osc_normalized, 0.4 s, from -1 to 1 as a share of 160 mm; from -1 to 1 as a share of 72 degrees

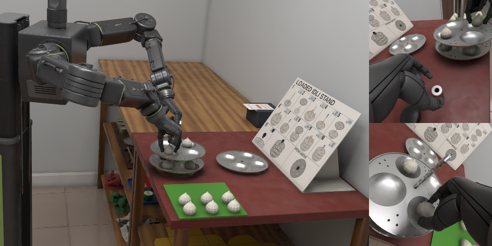R 460 -196 88, 0 0 -100, 99 15 0, 17, tips 13 18 105, 12 58 105, 6 37 56, -8 35 49, -18 34 45. L 441 48 63, -23 -41 -88, -87 49 0, 27, tips 12 -12 104, 13 -66 105, 6 -36 62, -8 -34 56, -18 -32 50. Base. Camera 463 -1672 703, 2 94 -33, 100 1 9

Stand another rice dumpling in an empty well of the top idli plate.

[-0.001, 0.000, -0.025, -0.002, -0.001, -0.004, 0.95, -0.002, -0.012, 0.001, 0.000, 0.014, 0.000, 0.000, 0.000, 0.000, 0.000, 0.000, 0.000, 0.000, 0.000, 0.000, 0.000, 0.000, 0.000, 0.000, 0.000, 0.000, 0.33, 0.000, 0.000, 0.000, 0.000, 0.000, 0.000, 0.000, 0.000, 0.000, 0.000, 0.000, 0.000, 0.000, 0.000, 0.000, 0.000, 0.000, 0.000]
